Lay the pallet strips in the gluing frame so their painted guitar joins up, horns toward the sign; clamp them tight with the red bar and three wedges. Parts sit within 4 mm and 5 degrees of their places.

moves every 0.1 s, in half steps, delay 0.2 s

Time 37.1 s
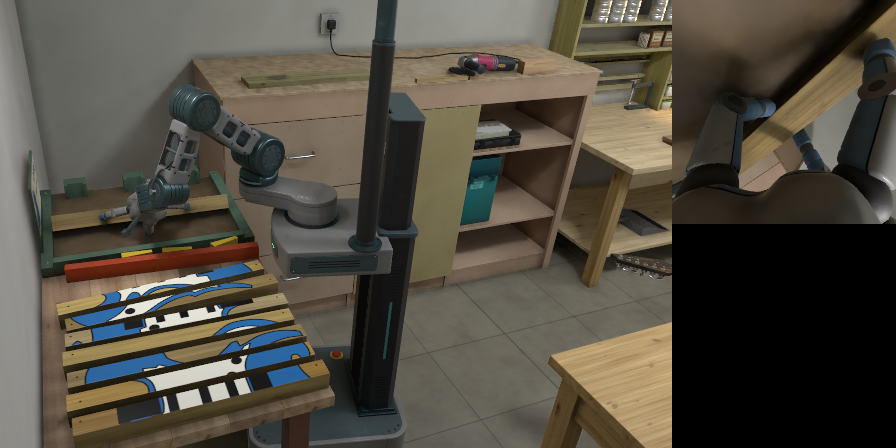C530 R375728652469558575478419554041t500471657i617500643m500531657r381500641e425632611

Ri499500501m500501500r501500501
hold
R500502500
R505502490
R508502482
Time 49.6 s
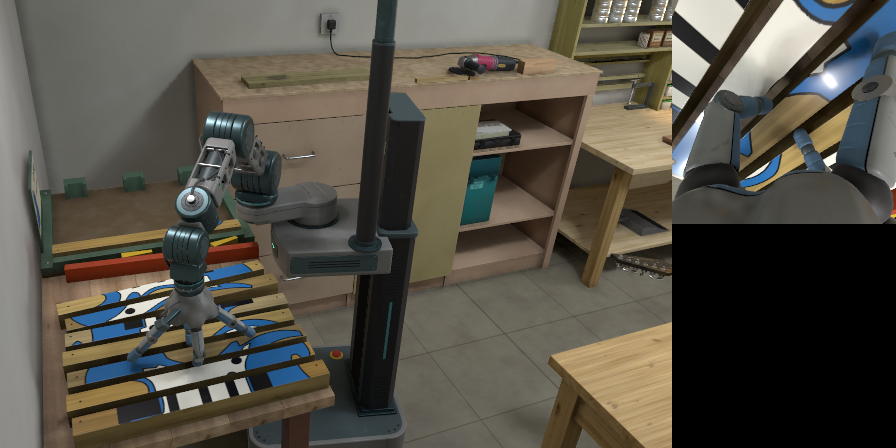C530 R440729505500600500462500593046t500467657i624500638m500533657r376500638e452631569

Rt500499500m500502501
Rt500508496i498500502m500488495r501500501
Rt500519491i495500504m500474487r504500504
Rt500525487i493500506m500465480r507500506
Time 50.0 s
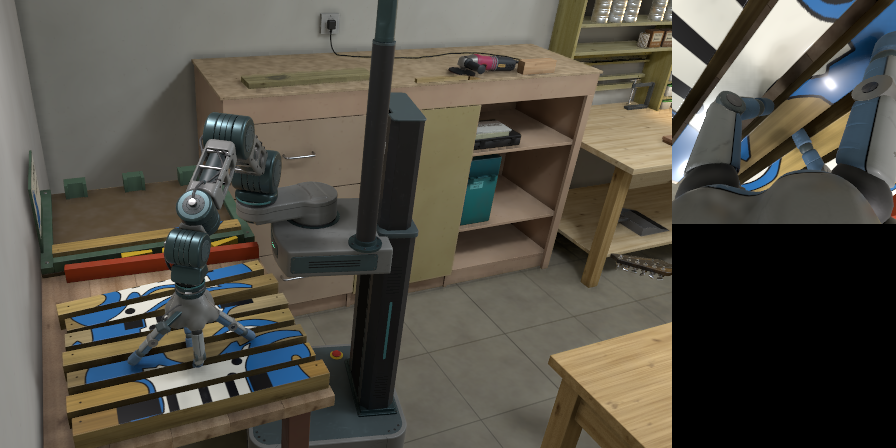C530 R440731505499600499461500592041t500469657i624500638m500529656r376500639e452632568

R498500501t500524488i493500506r507500506
R496482498i493500505r507500506
R490456498i493500505
R485422495i493500505r508500506
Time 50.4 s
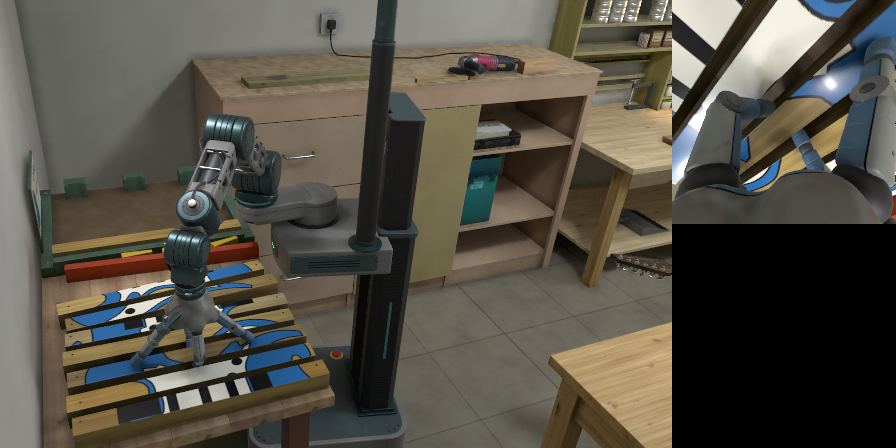C530 R440731505500600500461500592038t500471656i619500643m500528656r380500642e452632568

R483404496500498500500
R482422507500492500500
R478452524500482500500t500523489i493500505m500465479r507500505
R472480553500464500500
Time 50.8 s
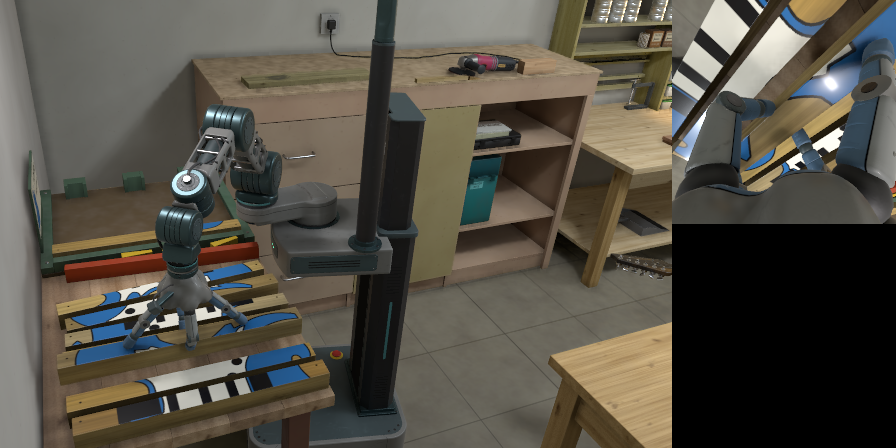C530 R437716504500600500460500592038t500471656i617500644m500529656r383500644e452628571

R466492577500448500500
R462498591501440502500
R461498592501438502500
R462498591500438500500i493500505r507500505
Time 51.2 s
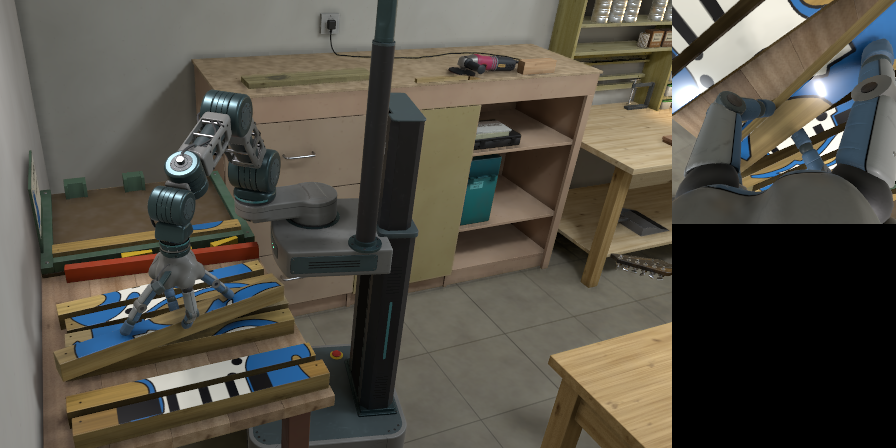C530 R431713516500600499436500577038t500472656i617500644m500529656r383500645e449623580

R462498591502438499500
R461498592502438499500
R459498591501438502500
R461498592501438502500
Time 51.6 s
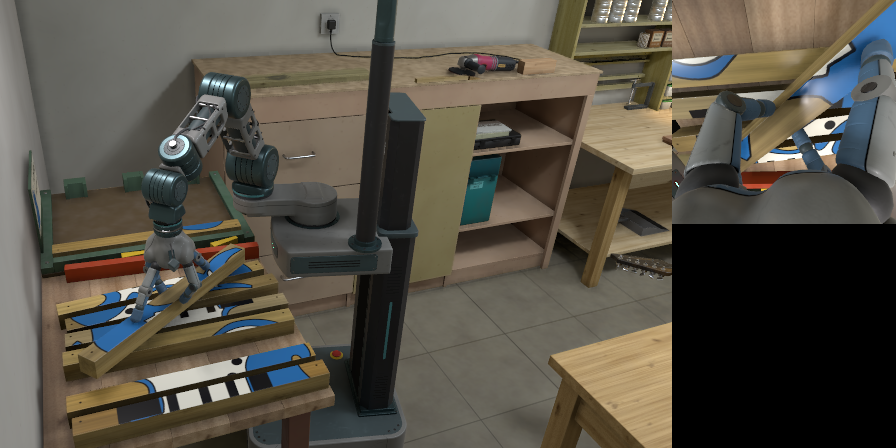C530 R423713536500600499408500540038t500472656i616500644m500529656r384500645e446618596

R461498592503438500500
R462498591502438499500
R461498589502438499500
R462498591500438500500
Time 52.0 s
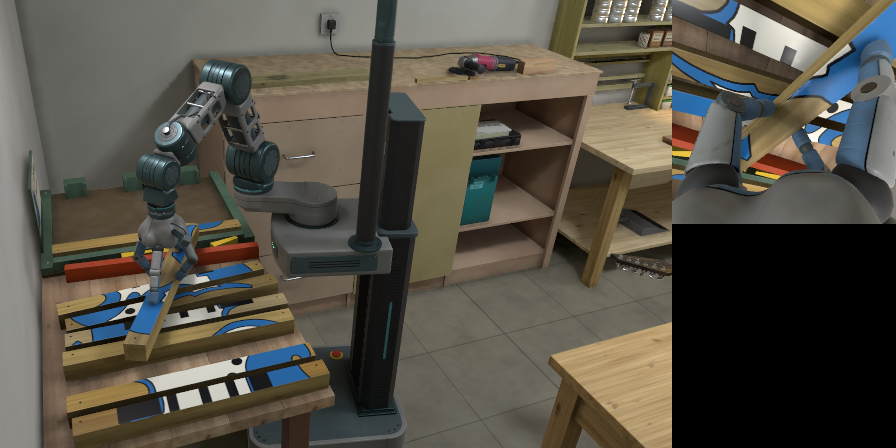C530 R415713555499600500400499496038t500472656i616500645m500529656r384500645e444615610

R462498591501438502500e498498565
R461498592501438502500
R461498592501438502500
R461498589500438500500
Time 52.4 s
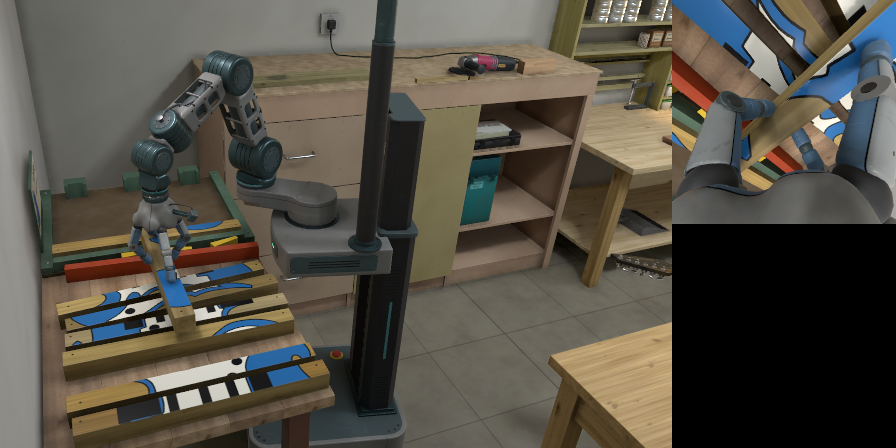C530 R407714574499600499412499452038t500472656i616500645m500529656r384500645e443613624

R461498589502438499500
R461498592503438500500
R462498591501438502500t500522489i493500505m500464478r507500505
R462498591501438502500
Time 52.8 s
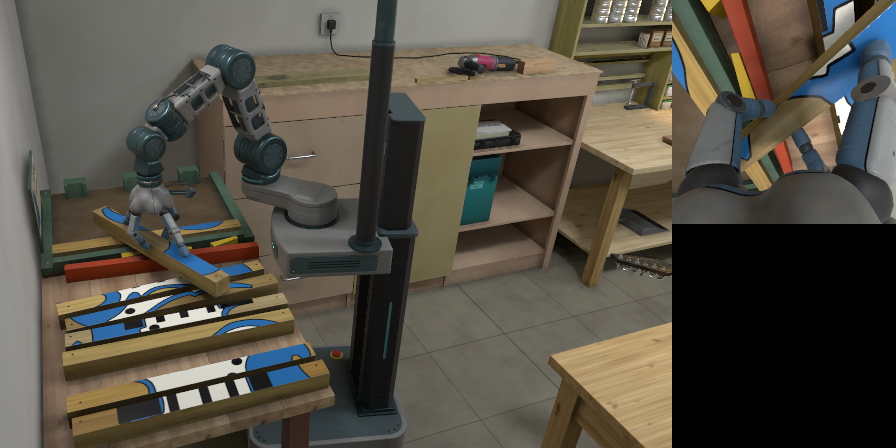C530 R399714593500600499442500419038t500472656i616500645m500529656r384500645e443613636

R461498592501438502500
R461498592501438502500
R461498589500438500500
R462498591500438500500
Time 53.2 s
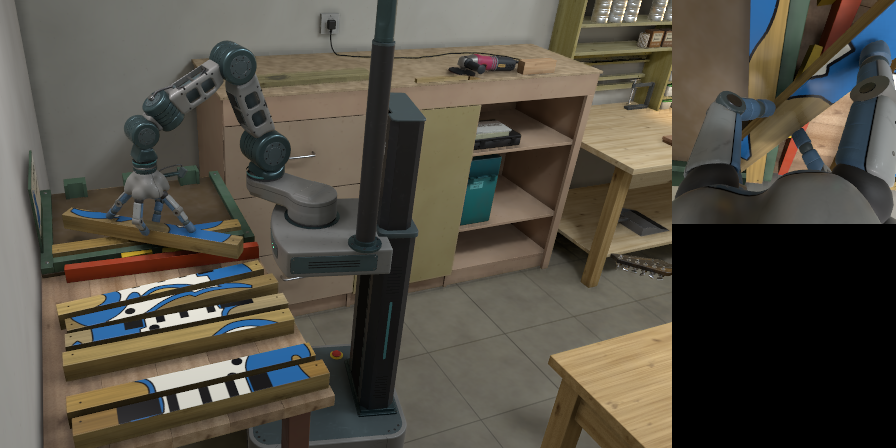C530 R391714612500600499484499401038t500471656i615500645m500529656r385500645e443613645

R464500587501440502500
R471498570501452502500
R479498550501466502500
R487496525501482502500t500522490i493500505r507500505
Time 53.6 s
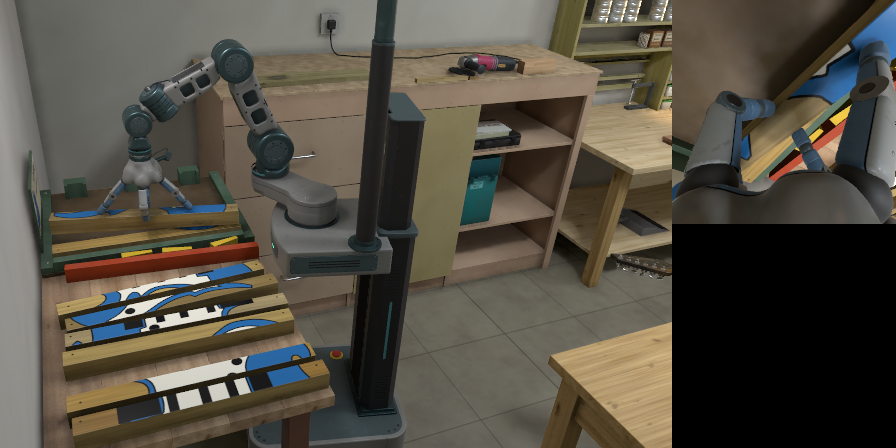C530 R383715631500600499527499404038t500471656i615500645m500529656r385500646e442614653

hold
hold
hold
hold
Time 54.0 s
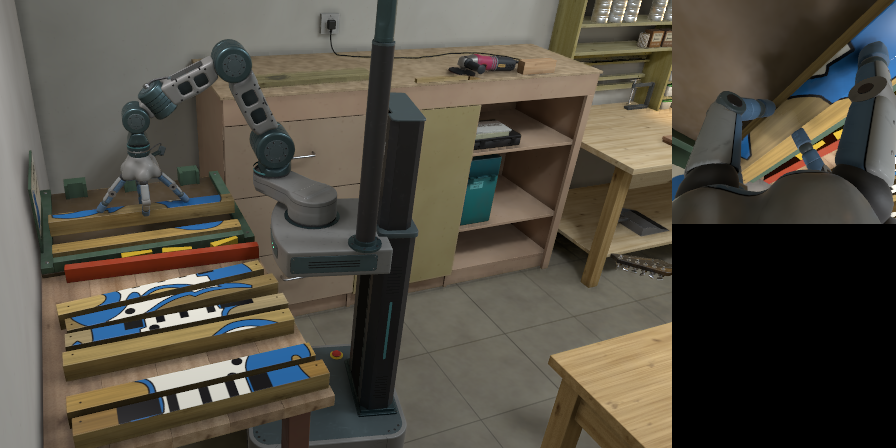C530 R381715635500600499538500408038t500471656i614500646m500529656r385500646e441614655

Ri493500505r507500505
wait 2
R497514500500498503500
R496530498497498505500i493500505r505500504
R497534500
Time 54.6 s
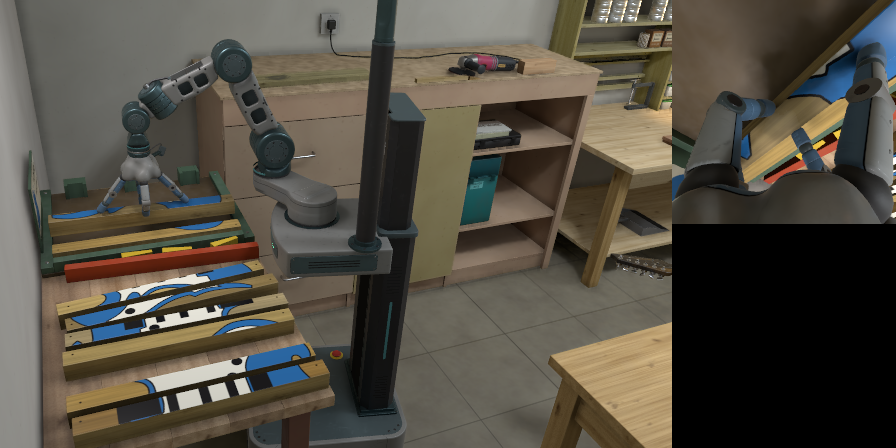C530 R381715635499600500538500407038t500471656i613500647m500528656r386500647e441614655

R501524502i495500504r504500503
R508516503i497500502
R514520504t500510496m500490496
R515528503500498497500t500505499m500502505r501500500
